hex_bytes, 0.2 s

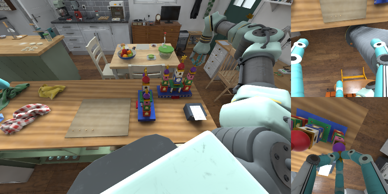R 360 372 634, 5 100 6, 99 -4 -13, 7, tips 0 -9 144, 11 6 145, -12 7 144. L -385 139 120, 0 100 0, 90 0 44, 142, tips 0 82 147, 71 -41 147, -71 -41 147. Base. Head -26 49. Camera 671, 0 76 65, 100 0 0

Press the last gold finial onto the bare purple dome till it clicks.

7FD7F78347F07F37FFA9C800800800800800800800800800800800800800800800000800800800800800800800800800800800800800800
